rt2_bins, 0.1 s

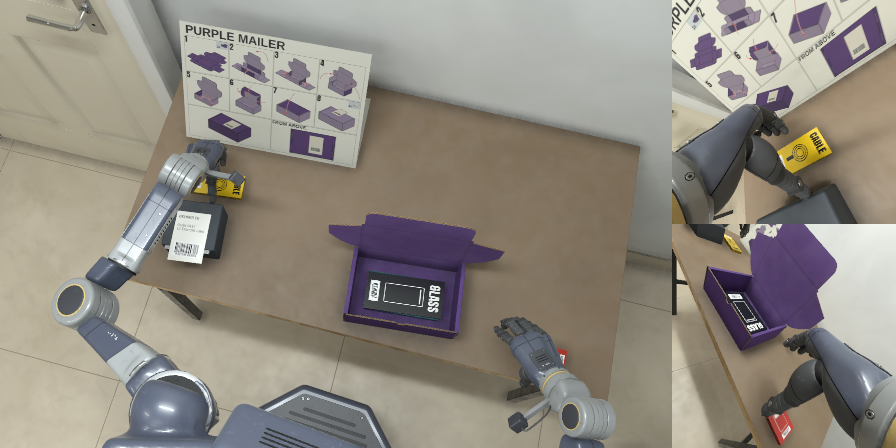R 377 -326 936, 11 9 -99, 76 63 15, 96, tips 15 -11 123, 21 102 125, 4 104 125, -13 105 122, -28 101 104. L 589 390 856, -7 -1 -100, -98 -17 7, 83, tips 18 18 121, 21 -77 125, 4 -83 124, -12 -91 122, -28 -92 108. Base. Camera 107 -60 2279, 30 10 -95, 31 -95 -1

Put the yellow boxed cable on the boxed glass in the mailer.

0 128 128 128 128 128 128 0 128 128 128 128 128 128 128 128 128 128 128 128 128 128 128 127 128 119 128 128 128 78 128 126 127 128 128 128 128 128 128 128 128 128 128 128 128 128 128 128
